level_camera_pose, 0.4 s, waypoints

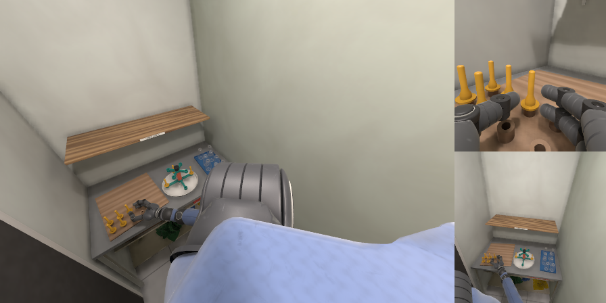R -607 909 543, -97 14 21, 21 1 98, 30, tips 0 -27 177, 15 25 178, -15 26 178. Base. Head -77 38. Camera 1760, 0 62 79, 100 0 0
R348727386403514521521501598030t500500500i500500500m500500500 B500500500 E500500

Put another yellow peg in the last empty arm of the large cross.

R338730388403514520521500598030t500500499
